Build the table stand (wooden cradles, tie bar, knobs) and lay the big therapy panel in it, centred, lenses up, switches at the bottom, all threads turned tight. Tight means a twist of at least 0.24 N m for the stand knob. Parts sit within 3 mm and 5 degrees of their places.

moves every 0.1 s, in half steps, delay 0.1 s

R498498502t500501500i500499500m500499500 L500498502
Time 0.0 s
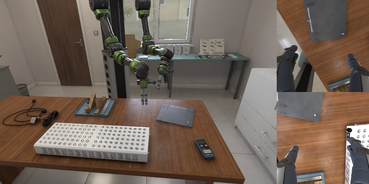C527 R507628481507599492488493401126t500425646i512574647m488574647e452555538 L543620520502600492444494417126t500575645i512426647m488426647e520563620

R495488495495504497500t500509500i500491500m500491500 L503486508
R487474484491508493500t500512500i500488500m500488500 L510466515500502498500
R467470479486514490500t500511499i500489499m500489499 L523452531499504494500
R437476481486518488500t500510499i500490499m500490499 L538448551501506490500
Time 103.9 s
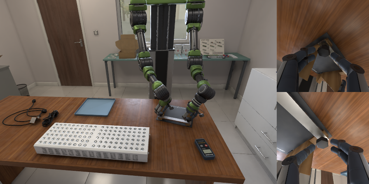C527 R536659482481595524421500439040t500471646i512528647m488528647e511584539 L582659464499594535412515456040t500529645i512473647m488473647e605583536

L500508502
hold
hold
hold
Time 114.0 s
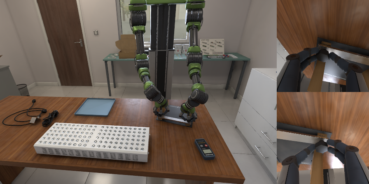C527 R535662482504595530401499516030t500472645i512519646m488519647e503591552 L582663463526594522409516539027t500524645i512482645m488480646e597572522

R497498508498650498500t500513496i500490497m500489496 L500496512502656500500t500493498i500503499m500507498
R499496506498642498500 L502496512502648500500t500491498i500504499m500508498
R501496504498604498500i500491497m500488496 L501496510502610498500t500490497i500505498m500509497
Rt500512497 Lt500489496i500506498
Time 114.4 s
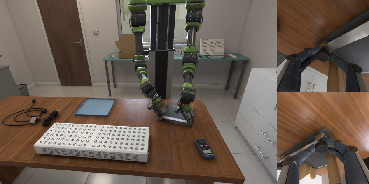C527 R534662483526595516452499588027t500474645i512517646m488519646e499597576 L581663464533594492479516596026t500524645i512482646m488480647e591577530

R502496498498524498500t500508498i500494498m500492498 Lt500489496i500507498m500511496
Ri500493498m500491497 Lt500490497
R502496498498502500500t500509498i500492498m500489497 Lm500512496
Rt500510497i500490497m500488496
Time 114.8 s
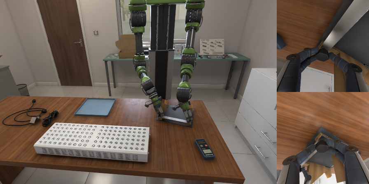C527 R535662483530595510468500595028t500474645i512518646m488520647e499597579 L581663464531594487497515599026t500523644i512481646m488479647e590578532

Rt500511497m500487496
Rt500505498i500495498m500493498 Lt500495499i500504499m500506498
R502496498500496500500t500499500i500500501m500500501 L502496500500496500500t500501500i500501500m500501500
R502496498500488500500t500498500i500502500m500502500 L502496500500488500500t500501500i500499500m500499500
R502496498500476500500t500497500i500503500m500502500 L502496500500474500500t500503500i500497500m500497500
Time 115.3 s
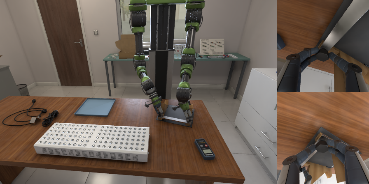C527 R535662483529595510468500595029t500474645i512519647m488521647e499597579 L581662464532594487497515599027t500523645i512481646m488478647e590578532

R502500498500450500500t500496500i500503499m500503499 L502498498498446500500t500503500i500496500m500496500
R504500497500416500500t500498500 L501498496498412500500t500503500i500496500
R504498497500388500500t500501500 L501498494498382500500t500501500
R506498497500370500500i500505500m500504500 L501498494500364502500
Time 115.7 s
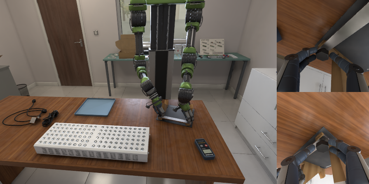C527 R535662482525595518441500581036t500470645i512522646m488525647e500596569 L581662464535594496466516593035t500527645i512476646m488474647e591573525

R506496497500364500500t500501500m500503500 L501498496500358502500i500497500m500497499
R506496499500362498500i500504500 L504498497500356502500t500501500m500498499
R506496501500362498500 L506496499500354500500
R506496501500362498500t500500501 L506496501500354502500m500499500
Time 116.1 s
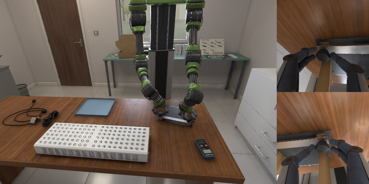C527 R535662482508595529404499529039t500471645i512527646m488528647e502592555 L581662463529594518416516552037t500528645i512474646m488473647e595570521

R508494503500362498500 L507496503500354502500i500499500
R507494503502362500500 L507498503500356502500
R507496505502386500500 L505498503500380502500
R505496503502426500500t500500499 L503496504500422502500
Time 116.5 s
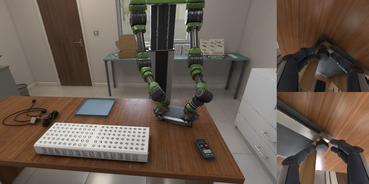C527 R535662482483595525415499447040t500471646i512527646m488528647e510584539 L582662463504594534407516466039t500528645i512473646m488472646e604582534

hold
R498498502 L498498502t500501500
hold
hold
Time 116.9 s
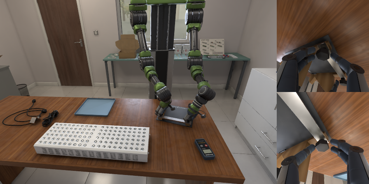C527 R536662482478595522429500429040t500471645i512527646m488528647e512582537 L582662463494594534418515445039t500528645i512473646m488472646e605584537

Rt500503500i500496500m500495500 Lt500497500i500504500m500504500
R500498502500502500500t500504500 L501498504500502500500m500505500
R500498502500508500500i500496500m500495500 L501498504500508500500t500496500i500504500
R500498502500518500500t500501501i500496501m500495500 L498498502500518500500t500496500i500504500m500505500
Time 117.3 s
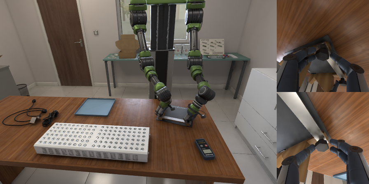C527 R536662482478595522429500430034t500473645i512524646m488524647e512582537 L582662463495594534418515445034t500526645i512476646m488475646e605584537

R498500500500546500500t500499500i500496500m500495500 L496498503500550498500t500501500i500504500m500505500
R496500499500580500500i500495500m500495500 L496498503500584498500i500504500m500505500
R494500499500612500500t500499500i500494500m500495500 L494498503500618500500i500504500m500499500
R492498501500632500500m500495500 L492498503500638500500i500504500m500499500
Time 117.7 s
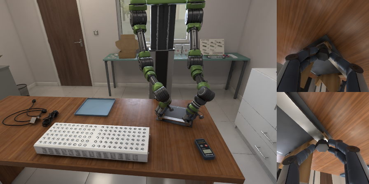C527 R536662482485595527413500451031t500472645i512520647m488519647e508585540 L582662463505594534406516471031t500527645i512480646m488480647e603579530

R492498503500644500500i500495500m500499500 L491496505500650502500t500501500i500504500
R493498505500648498500t500504499i500498499m500497499 L491494507500656502500t500498500i500502499m500503499
R495498507498650498500t500508498i500495498m500493497 L493494509500658502500t500493498i500506498m500508498
R497498508498650498500t500513496i500492496m500489496 L494494511500658502500t500488497i500510497m500511497
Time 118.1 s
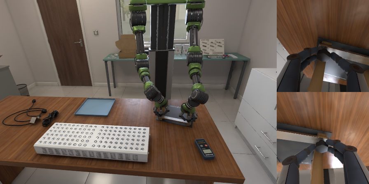C527 R535662482504595531401499516028t500472645i512516647m488519647e503591552 L582663463526594522409516539031t500527645i512480647m488478647e597572522

R499496508498650498500m500489496 L498496512500658500500t500489497i500510497m500510497
R499496508498642498500t500512497i500491497m500488496 L500496512502648500500t500491498i500507498
R501494504496604499500 L501496510502608498500t500491498i500507498
Rm500487496 L501496508502562498500m500510497
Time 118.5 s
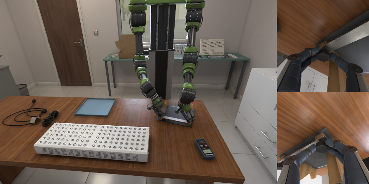C527 R534662483525595518444499583024t500475645i512515646m488518647e500597572 L581663464533594494470516594026t500524644i512483646m488481646e591575528

Lt500490497i500508497
Li500509497m500512497
Lm500512496
hold
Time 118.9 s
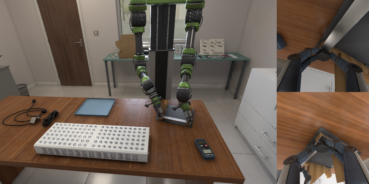C527 R534662483529595510467500594024t500476645i512516646m488519647e499597579 L581663464531594486497515599026t500524644i512482646m488480647e590578532

Rt500505499i500495499m500493498 Lt500495498i500505498m500506498
R504496499500498500500t500500499i500499500m500499500 L503496504500496500500t500501500i500501500m500500499
R504496497500490500500t500499500i500501500m500501500 L502496502500486500500t500502500i500499500m500498500
R504498497500476500500t500497500i500502500m500502500 L502498502500474500500t500503500i500498500m500498500
R504500497500450502500t500496500i500503499m500503499 L502498498500446500500t500504500i500497500m500497500
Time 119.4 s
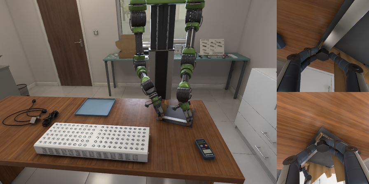C527 R535662482529595511464500593029t500474645i512519647m488522648e499597577 L581662464532594488493515599030t500526644i512480647m488477647e590577531

R504500499500416502500t500494500i500509499m500508499 L502500498498410502500t500504501i500492500m500494500
R504498497498386500500t500497500i500511499 L501498496498380502500t500501501i500491500
R504498497498370500500t500500501i500508500m500505499 L503500495500362502500t500500501
R506496497500364498500i500503500 L501498496500356500500i500498499
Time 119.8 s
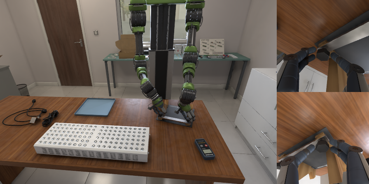C527 R535662482518595524422499563041t500470645i512528646m488528647e501595565 L582663464534594506442516580040t500528645i512471647m488472647e592571523

R506496499500362498500 L503496495502354500500t500501500
R508496499500362498500 L504496497500354500500i500501500
R506496501500362498500m500499500 L506496499500354502500
R508496503500362500500 L506498501500356502500
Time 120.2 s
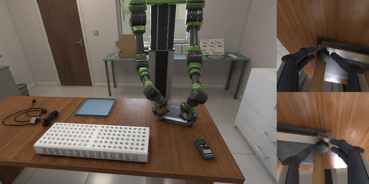C527 R535662482497595530400499492040t500471646i512529646m488528646e505589547 L582662463520594529402516514041t500529645i512472647m488472647e599574524

R507496505502362500500 L507498503500356502500m500501500
R505496505502386500500 L505496503500380502500
R503496504502426500500 L503496504500422502500
L498496502498462500500
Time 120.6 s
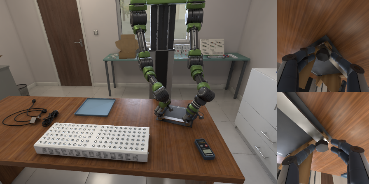C527 R536662482480595523423500436040t500471646i512529646m488528646e510584539 L582662463498594535413516453040t500529645i512472647m488472647e604582534

hold
R498498502 L498498502
L499500504500500500500
Rt500505499i500497500m500497500 Lt500496500i500504500m500505500
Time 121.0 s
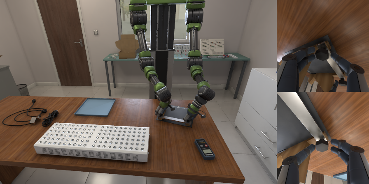C527 R536662482478595522429500429040t500471646i512529646m488528646e512582537 L582662463495594534418515444040t500529645i512472647m488472647e605584538

Rt500506499i500496500m500496500 Lt500495500i500505500m500506500
R500498502500502500500t500506500 L503498504500504500500t500495500i500505500m500506500
R500498502500508500500t500499500i500496500m500496500 L503498504500508500500t500495500i500505500m500506500
R500498500500518500500t500499500i500496500m500496500 L500498502500518500500t500499500i500505500m500506500
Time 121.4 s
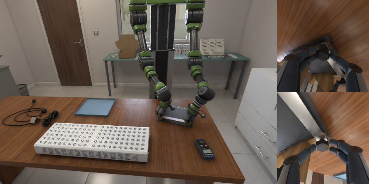C527 R536662482478595522429500430033t500475646i512525646m488524646e512582537 L582662463495594534418515445031t500525646i512477647m488478647e605584538

R498498498500546500500i500496501m500496501 L498500502500548500500i500505500m500503500
R496500499500580500500i500496501m500496501 L496500503500582500500i500505500m500501499
R494500501500612500500i500496500m500495500 L494498503500616500500t500496499i500502499m500504498
R492500501500632500500i500494500m500500499 L493498505500636500500t500491497i500504498m500508497
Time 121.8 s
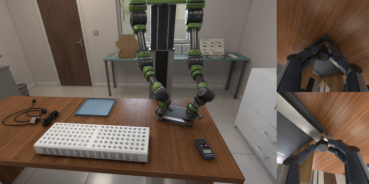C527 R536662482484595527413499451030t500473646i512520647m488521647e510583538 L582663463504594534406515470029t500526646i512481647m488480647e604581533

R492498503500644498500i500494500 L491498507500648500500t500486495i500507497m500511496
R494496503498648498500i500498500 L493496509500652500500t500485495i500508497m500512496
R495496505498650498500t500507498i500497498m500495499 L495496509500654500500t500486496
R497496507500648498500t500512497i500494497m500490498 L497496510500654502500
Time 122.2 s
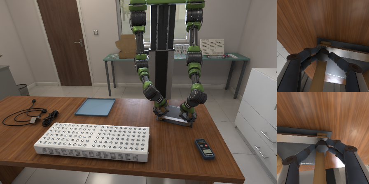C527 R535662482510595529407499536029t500473646i512517647m488520646e502593557 L582663463530594517418516556026t500524645i512481646m488481647e595571522

R497498508500648498500t500515495i500491496m500488497 L499496510500654502500
R499498508500642498500t500512496 L499496510502644500500
R501496506498604498500m500489496 L501494510502606500500
hold
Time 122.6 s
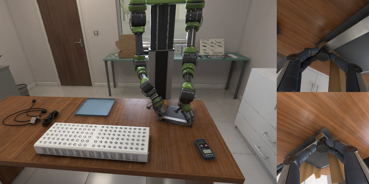C527 R534662482528595514458499591024t500476645i512515646m488519646e499597576 L581663464533594491482515597026t500523645i512481646m488480647e591577529

hold
L500496502
hold
hold
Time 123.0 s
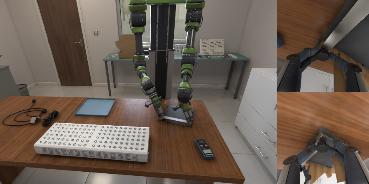C527 R535662482530595510467500595024t500476645i512516646m488519646e499597579 L582663464532594489492515599026t500523645i512481646m488480647e590578531

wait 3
L500494502
Rm500487496
hold
hold
Rt500505499i500496499m500493498 Lt500494498i500504499m500507498
R502496500500494502500t500501500i500499500m500499500 L502494502498496500500t500499500i500500501m500501500
R504496499500484502500t500499500i500501500m500501500 L502494502498484500500t500501500i500498500m500498500
R504498499500466502500t500497500i500503500m500503500 L502496502500466500500t500502500i500497500m500497500
R504500499500432502500t500496500i500503500m500503500 L502498498500432500500t500503499i500496499m500496499
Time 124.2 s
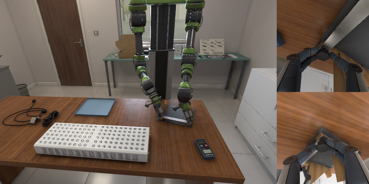C527 R535661482529595511464500593028t500475645i512518646m488521647e499597577 L582662464532594489487516598030t500525645i512479647m488478647e591577530

R504500497500400500500t500495500i500509500m500507500 L501500496500398500500t500505500i500494500m500494500
R504500497500376500500t500495500i500509500m500506500 L501498496500374500500t500503500i500493500m500495500
R505498495500366498500t500496500 L501498496502362500500i500495500
R506496497500364498500t500500501i500503500 L504496497502360500500i500498500
